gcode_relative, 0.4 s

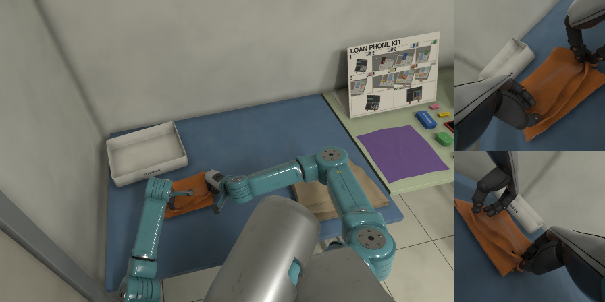R 611 -111 836, 27 2 -96, 96 7 27, 0, tips 16 36 125, 21 53 126, 5 49 126. L 641 38 834, -10 2 -100, -97 24 10, 18, tips 15 -29 124, 21 -61 126, 4 -62 126. Base. Camera -5 146 1781, 59 -32 -75, -53 -85 -6

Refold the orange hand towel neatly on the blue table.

T1 G91 G1 X0.0 Y0.0 Z0.0 A0.0 B0.0 C0.0 S0.0
T2 G91 G1 X3.0 Y-0.7 Z0.7 A-0.7 B-2.2 C0.0 S1.7
T2 M100 (thumb) 0.2 -7.0 0.6
T2 M100 (index) 0.1 7.6 0.1
T2 M100 (middle) 0.0 5.6 0.1
